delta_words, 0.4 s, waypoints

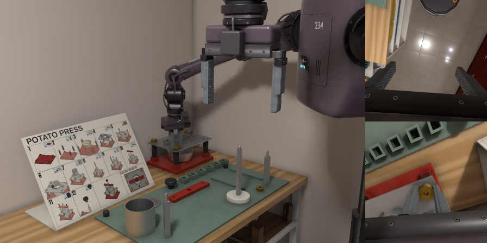R -32 495 1473, 0 100 1, -87 0 -50, 25. L 94 132 622, 0 100 0, 84 0 -54, 110. Base. Camera 615, 0 26 97, 100 1 0

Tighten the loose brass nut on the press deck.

R right 1 down 1 cw 23 open 15 L right 0 tipaway 0
